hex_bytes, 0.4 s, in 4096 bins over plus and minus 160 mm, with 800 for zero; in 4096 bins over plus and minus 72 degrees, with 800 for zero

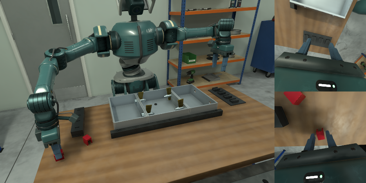R -317 456 460, -1 100 1, 42 1 -91, 36. L 418 302 863, -1 100 -1, -25 1 97, 60. Base. Camera 489, -2 44 90, 100 5 0

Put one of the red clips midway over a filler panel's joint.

7FB801897800800800E91800800800800800800748800800800
